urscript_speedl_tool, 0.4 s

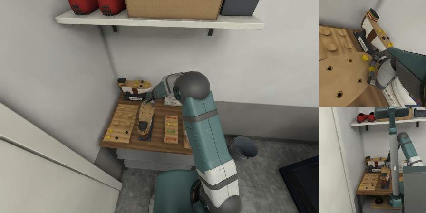R -64 685 601, 0 100 1, -37 -1 93, 5, tips 14 32 108, 23 60 109, 6 45 69. Base. Head 5 50. Camera 813, 0 77 64, 100 0 0

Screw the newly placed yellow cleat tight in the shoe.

speedl(in_tool([0.000, 0.000, 0.000, 0.00, 0.00, 0.00]), a=5)
rq_move(255)
set_thumb([0.002, -0.028, 0.009])
set_index([-0.010, 0.027, 0.013])
set_middle([0.000, 0.000, 0.000])
set_base([0.000, 0.000, 0.000])
set_head([0.00, 0.00])
